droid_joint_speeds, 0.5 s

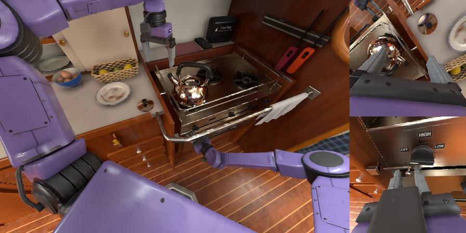R joints 82 22 46 103 147 -47 146, 465 62 777, 55 76 -34, 81 -59 0, 32. L joints 152 32 36 81 -5 -111 60, 522 261 1180, 0 0 -100, 0 100 0, 94. Torso joints 731. Camera 118 28 1437, 54 22 -81, 38 -92 0

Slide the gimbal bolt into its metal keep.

[-0.02, 0.01, 0.03, -0.01, -0.01, 0.02, -0.03, 1.00, 0.00, 0.00, 0.00, 0.00, 0.00, 0.00, 0.00, 0.00, -0.001]
